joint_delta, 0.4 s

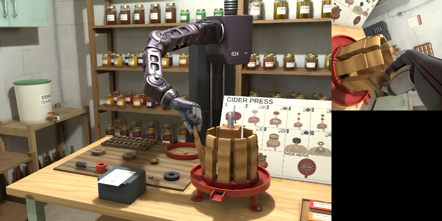R joints 76 72 -113 54 5 47 44, 515 -485 218, 51 -4 -86, 52 81 27, 2, tips 14 28 105, 14 48 106, 6 38 53, -8 36 47, -18 35 43. Torso joints 810. Base. Camera 1451 -1060 526, -87 44 -22, 45 89 -2

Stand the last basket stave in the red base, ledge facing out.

R541468461485434488569498t502513496i502487495m500500500r500499500l500499501 B500500500
